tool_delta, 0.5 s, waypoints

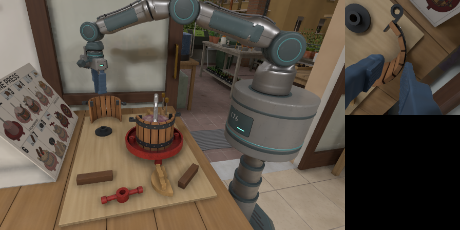R -317 318 857, 1 100 -1, -65 1 76, 29. Base. Camera 466, 3 44 90, 100 -7 0

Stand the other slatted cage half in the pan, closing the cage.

R501508504499500506500 B500500500
